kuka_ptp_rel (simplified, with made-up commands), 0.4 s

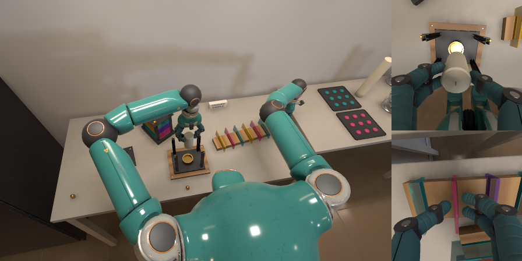R joints 94 16 118 64 89 78 -57, 513 -497 52, 0 0 -100, -100 9 0, 14, tips 0 -17 146, 12 15 147, -12 15 147. L joints 103 46 -73 104 -78 91 -15, 408 56 224, 1 2 -100, -8 -100 -2, 32, tips 0 25 145, 12 -24 147, -12 -24 146. Torso joints 484. Base. Camera -82 189 953, 57 -19 -80, -27 -96 3

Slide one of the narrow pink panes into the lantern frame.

R: PTP_REL {A1 -0.09, A2 0.11, A3 0.02, A4 -0.16, A5 0.01, A6 0.01, A7 0.02}
R: GRIP(14.9)
L: PTP_REL {A1 -6.60, A2 -1.96, A3 -4.16, A4 1.58, A5 -7.89, A6 -5.59, A7 1.32}
L: GRIP(16.7)
